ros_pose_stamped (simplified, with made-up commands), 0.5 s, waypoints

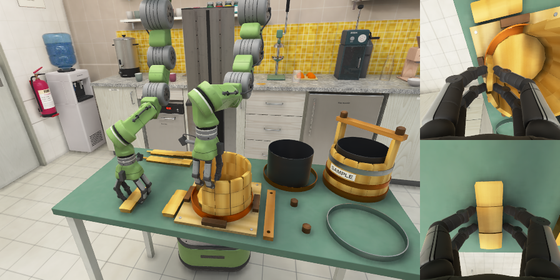R 489 -252 816, 0 0 -100, 15 99 0, 49, tips 18 -32 146, 18 32 146, -18 33 146, -18 -33 146. L 577 34 950, 2 0 -100, -92 39 -2, 7, tips 19 12 146, 18 -11 147, -18 -11 146, -18 12 147. Base. Camera 1169 96 1370, -90 -8 -43, -7 100 -4
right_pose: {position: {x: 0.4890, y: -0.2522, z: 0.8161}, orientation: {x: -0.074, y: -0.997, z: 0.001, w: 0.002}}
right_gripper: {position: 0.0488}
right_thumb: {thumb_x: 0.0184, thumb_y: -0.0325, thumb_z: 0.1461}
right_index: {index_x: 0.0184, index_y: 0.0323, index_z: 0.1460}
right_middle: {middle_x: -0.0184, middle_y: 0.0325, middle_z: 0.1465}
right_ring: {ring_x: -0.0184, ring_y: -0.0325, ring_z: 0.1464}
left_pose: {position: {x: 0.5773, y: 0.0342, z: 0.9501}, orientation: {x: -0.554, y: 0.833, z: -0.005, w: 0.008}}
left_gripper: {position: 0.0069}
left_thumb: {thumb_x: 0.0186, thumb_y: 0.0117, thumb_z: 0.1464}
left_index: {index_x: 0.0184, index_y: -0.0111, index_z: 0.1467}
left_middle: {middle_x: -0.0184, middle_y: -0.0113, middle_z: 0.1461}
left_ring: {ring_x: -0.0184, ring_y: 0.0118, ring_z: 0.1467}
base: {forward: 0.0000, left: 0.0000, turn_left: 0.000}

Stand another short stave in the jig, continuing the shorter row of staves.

right_pose: {position: {x: 0.4912, y: -0.2529, z: 0.8151}, orientation: {x: -0.074, y: -0.997, z: 0.001, w: 0.002}}
right_gripper: {position: 0.0481}
right_thumb: {thumb_x: 0.0184, thumb_y: -0.0305, thumb_z: 0.1461}
right_index: {index_x: 0.0184, index_y: 0.0304, index_z: 0.1460}
right_middle: {middle_x: -0.0184, middle_y: 0.0301, middle_z: 0.1465}
right_ring: {ring_x: -0.0184, ring_y: -0.0301, ring_z: 0.1464}
left_pose: {position: {x: 0.5786, y: 0.0335, z: 0.9482}, orientation: {x: -0.554, y: 0.833, z: -0.005, w: 0.007}}
left_gripper: {position: 0.0000}
left_thumb: {thumb_x: 0.0186, thumb_y: 0.0054, thumb_z: 0.1436}
left_index: {index_x: 0.0184, index_y: -0.0007, index_z: 0.1423}
left_middle: {middle_x: -0.0184, middle_y: -0.0014, middle_z: 0.1417}
left_ring: {ring_x: -0.0184, ring_y: 0.0026, ring_z: 0.1435}
